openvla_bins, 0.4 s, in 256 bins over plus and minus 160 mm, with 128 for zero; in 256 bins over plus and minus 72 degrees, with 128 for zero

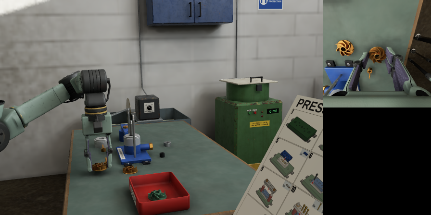R -187 166 983, 3 98 18, -97 7 -23, 44. Base. Camera 370, -3 -98 -18

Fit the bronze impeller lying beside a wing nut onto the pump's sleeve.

126 61 116 128 128 128 74 128 128 128
